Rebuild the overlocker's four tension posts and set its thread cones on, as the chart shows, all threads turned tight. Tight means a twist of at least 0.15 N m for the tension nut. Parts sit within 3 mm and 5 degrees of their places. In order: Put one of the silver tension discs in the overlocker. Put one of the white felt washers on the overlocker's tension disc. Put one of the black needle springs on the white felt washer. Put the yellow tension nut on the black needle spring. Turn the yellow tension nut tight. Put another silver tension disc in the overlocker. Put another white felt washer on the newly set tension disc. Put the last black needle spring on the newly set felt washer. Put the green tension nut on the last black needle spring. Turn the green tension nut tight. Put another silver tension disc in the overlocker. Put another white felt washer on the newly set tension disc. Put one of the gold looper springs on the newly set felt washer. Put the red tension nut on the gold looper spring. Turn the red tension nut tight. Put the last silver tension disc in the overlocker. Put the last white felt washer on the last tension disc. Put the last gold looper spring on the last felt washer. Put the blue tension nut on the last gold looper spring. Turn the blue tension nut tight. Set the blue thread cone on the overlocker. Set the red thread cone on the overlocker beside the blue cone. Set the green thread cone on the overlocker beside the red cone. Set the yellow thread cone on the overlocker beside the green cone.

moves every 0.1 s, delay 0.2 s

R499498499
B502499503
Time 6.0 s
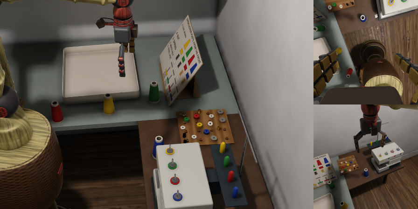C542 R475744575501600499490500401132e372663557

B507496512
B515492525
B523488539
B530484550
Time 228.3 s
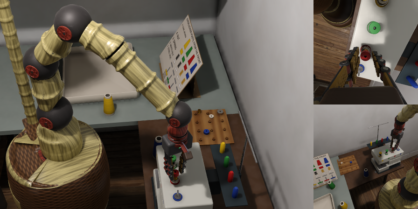C542 R520804500500600500585500553033e441672529

R499498501
hold
R498499501500500500489
hold
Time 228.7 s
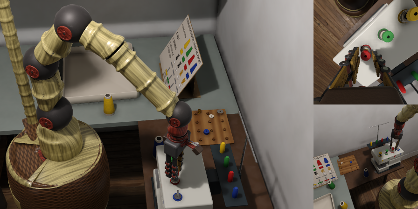C542 R520804500500600500555500584033e441672529

R499498500
R499498500
hold
hold
R498498501500504500500
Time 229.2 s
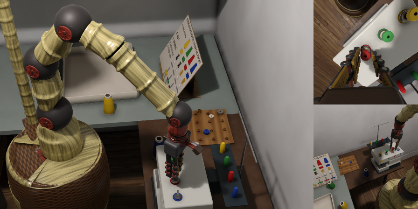C542 R520804500500600500555500584026e441672529

R499498501500523500500
R499498501500545500500
R499498501500557500500
R499498501500559500500
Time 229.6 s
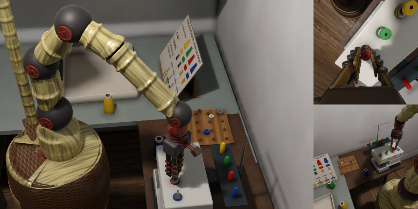C542 R520804500500600500571500571025e441672529

R499498501500559500500
R499498501499560501500
R499498500500560501500
R499499500500559501500
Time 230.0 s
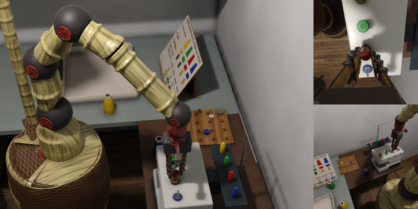C542 R520804500501600500600500496025e441672529

R499499500500559500500
R499498500499560501500
R499498500500560500500
R499498500500560500500
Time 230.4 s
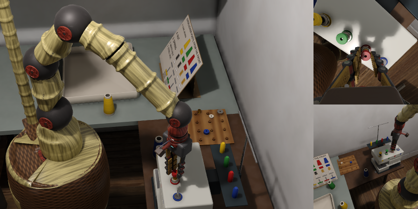C542 R520804500500600500564500423025e441672529

R499498500500559500500
R499498500500559500500
R499498500499560500500
R499498500499560500500
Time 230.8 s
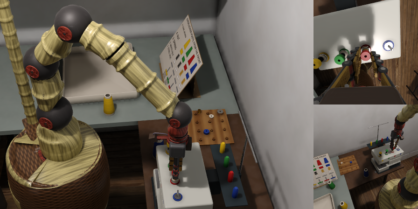C542 R520804500500600500486500401025e442672529

R499498500499560500500
R499498500500559500500
R498499500500559500500
R498499500500560500500
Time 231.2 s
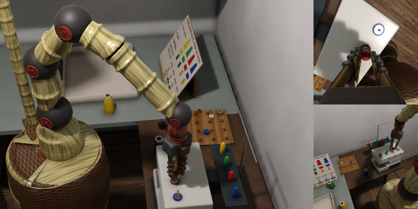C542 R520804500500600500417500444025e442672529

R498498500499560501500
R498498500499560501500
R498498500499559501500
R498499500500559500500
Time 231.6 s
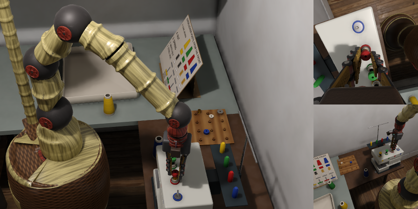C542 R520804500500600500403500524025e441672529

R498499501500560500500
R498499501499560501500
R499499501499560501500
R499499501499556501500
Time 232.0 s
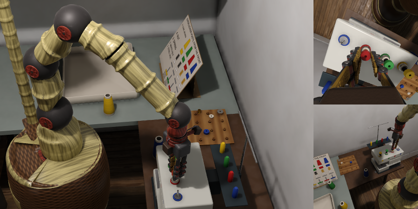C542 R520804500501600501452500588025e441672529

R499498501500536500500
R499498501500515500500
hold
hold
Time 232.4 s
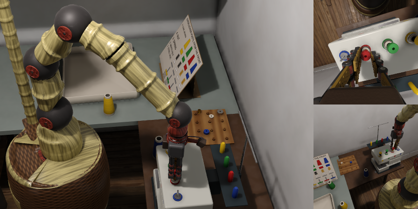C542 R520804500500600500513500599024e442672529

R498498500500499500510
R498498500500499500508
hold
hold
hold
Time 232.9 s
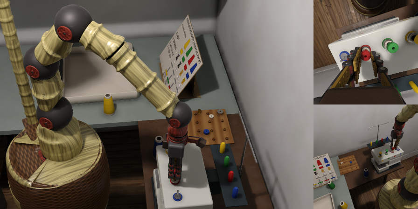C542 R520804500500600500514500599025e442672529

R499499501
R499499501500497500500
R499499501500477499500
R499498500500456499500
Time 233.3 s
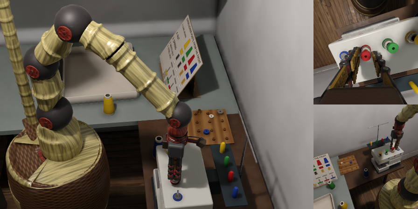C542 R520804500500600500513500599033e441672529

R498498500500443499500
R498498500501441500500
R498499500501440500500
R499498499500440499500
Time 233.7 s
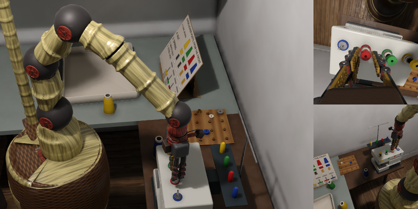C542 R520804500500600500454500589033e441672529

R499498500500441499500
R499498500500441499500
R499499500501441500500
R499499500501440500500
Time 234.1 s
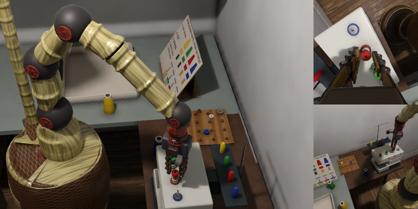C542 R520804500500600500404500526033e441672529

R499498500500440500500
R499498501500440499500
R499498501500441499500
R499499501501441499500
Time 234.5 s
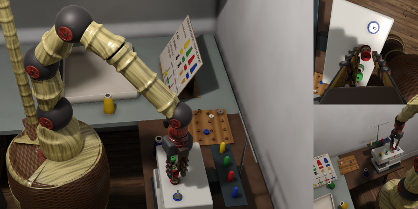C542 R520804500500600500416500446033e442672529

R499498500501441500500
R499499500500440500500
R499498501500440499500
R498498502500440499500
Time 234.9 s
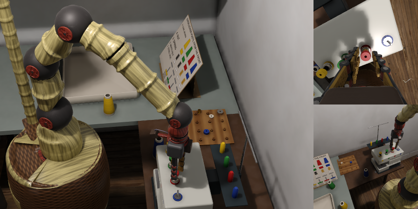C542 R520804500500600501483500401033e442672529

R498498501500441499500
R498499501500441499500
R499499501501441500500
R499498501501440500500
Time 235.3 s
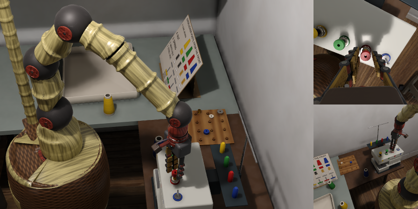C542 R520804500500600500562500422033e442672529

R498498500500440499500
R498498500500440499500
R497498501500441499500
R498498501500441499500
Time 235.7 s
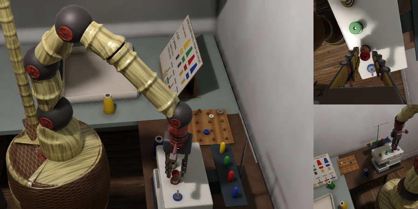C542 R520804500500600500600500494033e442672529

R498499501501441499500
R498499500501444500500
R499499500500463500500
R499498500
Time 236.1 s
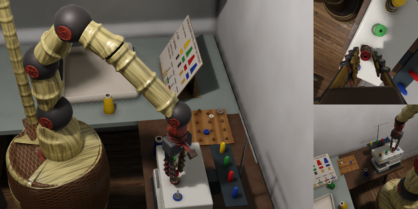C542 R520804501500600501572500569033e441672529

hold
R498498501500500500489
hold
hold
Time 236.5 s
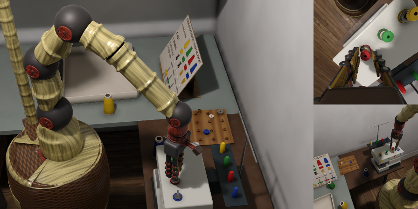C542 R520804500500600500555500583033e441672529

hold
hold
hold
R499498501500504500500
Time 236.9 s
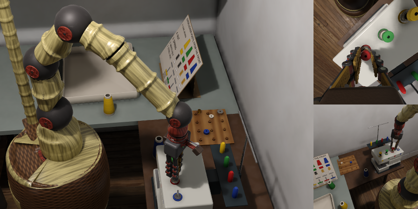C542 R520804500500600500555500584025e442672529

R499498501500523500500
R499498501500545500500
R499498501499557500500
R499498501499560500500
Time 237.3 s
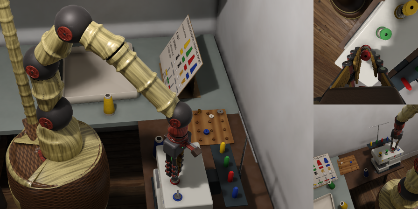C542 R520804500500600500570500571024e442672529

R499498501500560500500
R499498501500560500500
R499498500500560501500
R500498500500560501500
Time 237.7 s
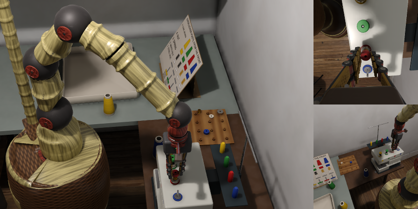C542 R520804500500600500600500496024e441672529

R500498500500560500500
R499498500499560500500
R499498500499560500500
R499498500500560500500
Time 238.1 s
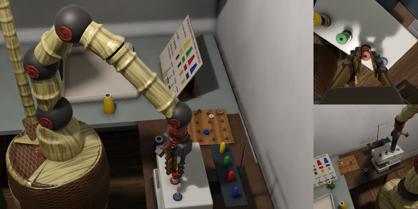C542 R520804500500600500564500423024e442672529

R499498500500560500500
R499498500500559500500
R499498500500559500500
R499498500500560500500
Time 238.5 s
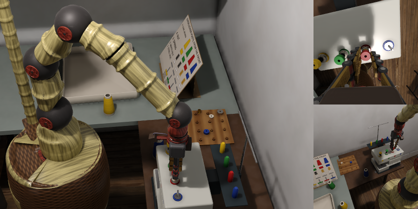C542 R520804500500600500486500401024e442672529

R499498500499560500500
R499498500499560501500
R499498500500559500500
R499498500500559500500
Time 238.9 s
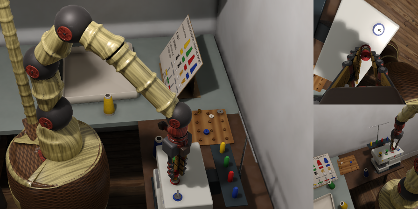C542 R520804500500600500417500444024e442672529

R498498500499560500500
R498498500499560500500
R498498500499559500500
R498498500500559500500
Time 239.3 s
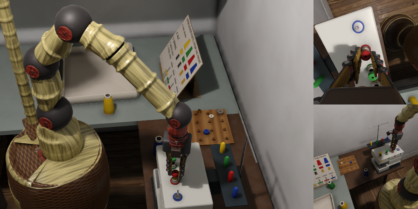C542 R520804500500600500401500513024e442672529

R498498500500560501500
R498498501499560501500
R498498501499560501500
R498498501499556500500
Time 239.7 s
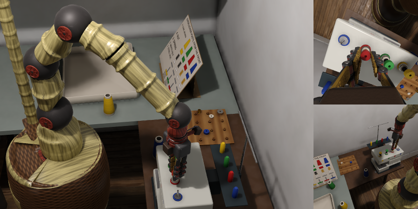C542 R520804500500600501452499588024e441672529

R498498501500536500500
R498498501500515500500
hold
hold
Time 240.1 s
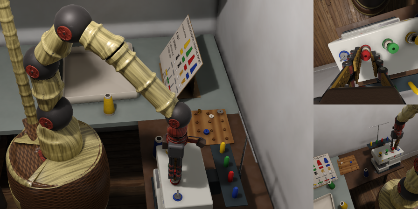C542 R520804500500600500513500599024e441672529

R498498501500499500508
hold
hold
hold
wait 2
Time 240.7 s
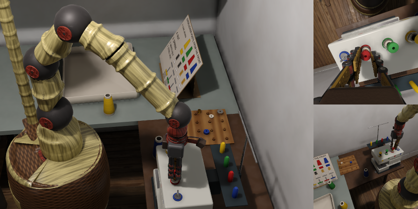C542 R520804500500600500514500599026e441672529

R500499500500496500500
R499499499500477500500
R499499500500456500500
R498498500500443499500
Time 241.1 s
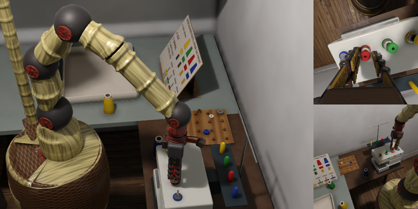C542 R520804500500600500512500599032e441672529

R498498500500441499500
R498498500500441499500
R499498500501440500500
R499498500501440500500
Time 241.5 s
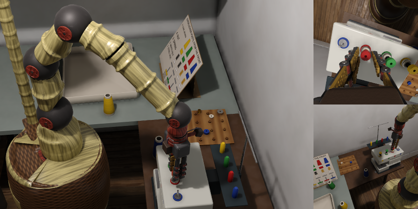C542 R520804500500600500445500584032e441672529

R499499500500440500500
R499499500500441499500
R499498500500441499500
R499498500501441499500
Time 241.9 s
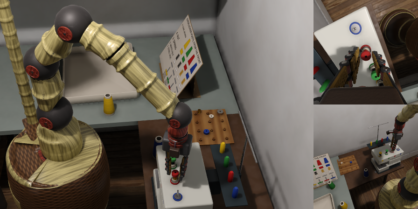C542 R520804500500600500401500516032e442672529

R499498501501440500500
R499499501500440500500
R499499500500440499500
R498499501500441499500
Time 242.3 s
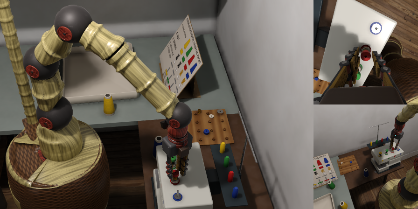C542 R520804500500600501422500438032e442672529

R498498501500441499500
R499498501500441500500
R499498501501440500500
R499498501501440500500
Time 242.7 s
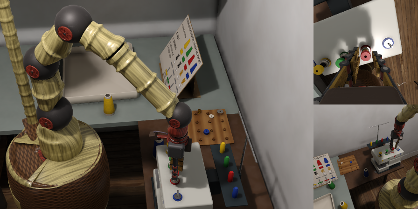C542 R520804500500600500494500400032e442672529

R499498500500440499500
R498498500500441499500
R498499501500441499500
R498499501501441499500
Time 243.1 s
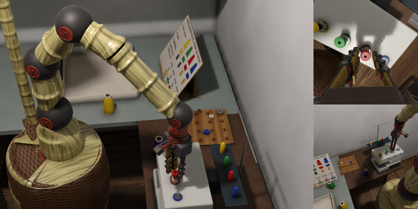C542 R520804500500600500570500429032e442672529

R498499501501440499500
R498498501500440499500
R498498501500440499500
R498498501500441500500
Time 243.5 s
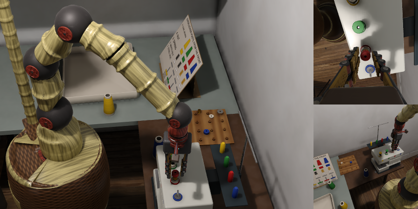C542 R520804500500600501600500504032e442672529

R498498500500445500500
R499498500500464499500
R499498500500485499500
hold
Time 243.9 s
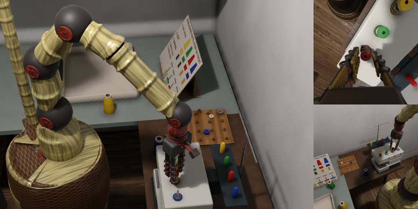C542 R520804500500600500572500569032e442672529

R498499501500500500489
hold
hold
R499498500
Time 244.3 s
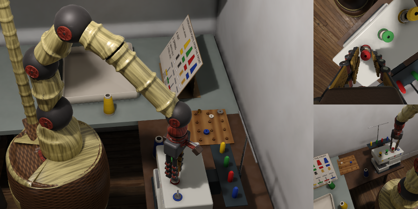C542 R520804500500600500555500584032e441672529

hold
hold
R499498500500504500500
R499498501500523500500
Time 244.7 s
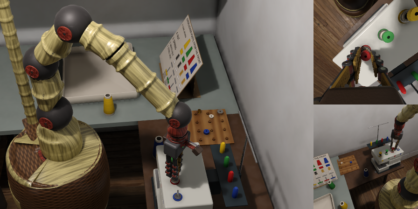C542 R520804500500600500555500583025e441672529

R499498501500544500500
R499498501500557500500
R499498500499560500500
R499498500499560501500
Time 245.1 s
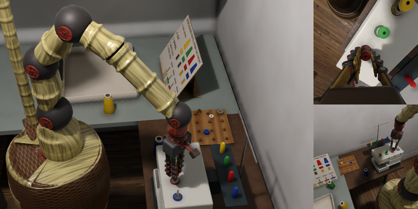C542 R520804500500600500577500564024e442672529

R499498500500559501500
R499498500500559501500
R499498500500560500500
R499498500499560500500
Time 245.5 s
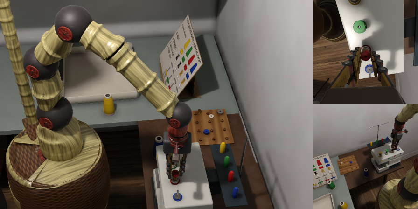C542 R520804500500600500599500485024e442672529

R499498500499560500500
R499498500500559501500
R499498500500559500500
R499498500500560500500
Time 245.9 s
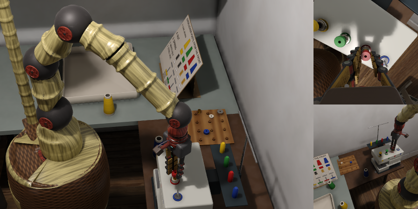C542 R520804500500600500555500417024e442672529

R499498500499560500500
R499498500500560500500
R499498500500559500500
R499498500500559500500
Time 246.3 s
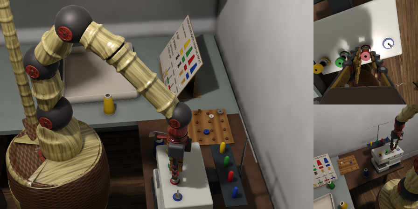C542 R520804500500600500475500403024e442672529

R499498500499559500500
R499498500499560500500
R499498500499560500500
R499498500500560500500
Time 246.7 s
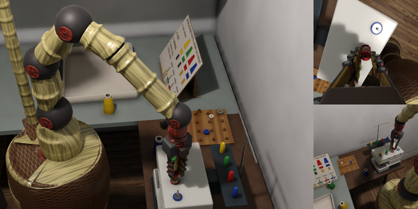C542 R520805500500600500412500452024e442672529

R498498500500560501500
R498498500500560501500
R498498500499559501500
R498498500499559500500
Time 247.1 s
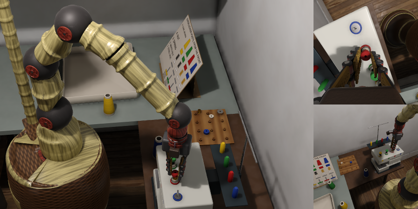C542 R520805500500600501406500534024e442672529

R498498501499559500500
R498498501499560500500
R499498501499556501500
R499498501500537501500
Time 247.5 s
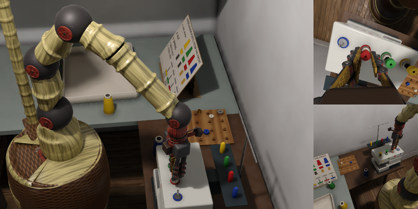C542 R520805500500600500461500592024e441672529

R498498501500515500500
hold
hold
R498498501500500500508
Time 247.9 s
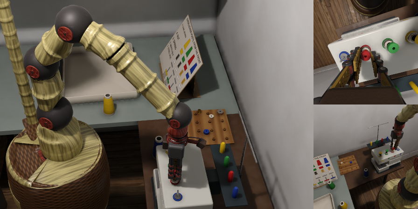C542 R520805500500600500514500599024e442672529

hold
hold
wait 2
R499498500
R499498500500496500500
